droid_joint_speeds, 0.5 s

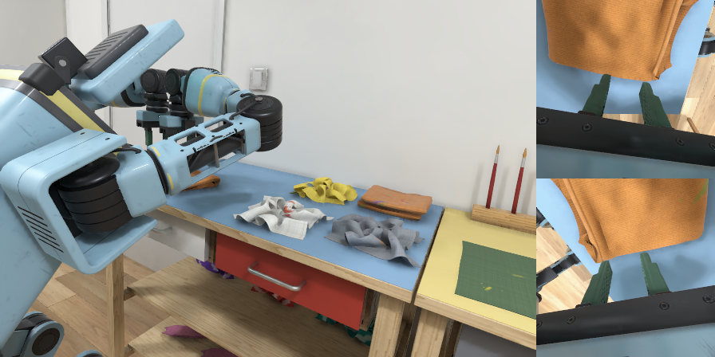R joints 154 24 -82 103 112 -102 9, 475 -68 877, 2 -1 -100, 96 -27 3, 40. L joints 149 23 -78 96 108 -105 -29, 512 71 878, 2 -1 -100, -96 27 -3, 41. Torso joints 158. Base. Camera -184 -722 1058, 85 48 -23, 51 -86 9

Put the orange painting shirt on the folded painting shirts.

[-0.01, -0.01, -0.01, -0.17, 0.01, -0.05, -0.15, 0.64, 0.01, -0.10, -0.02, -0.25, 0.00, -0.06, -0.14, 0.63, 0.000, 0.000, 0.000, 0.000]
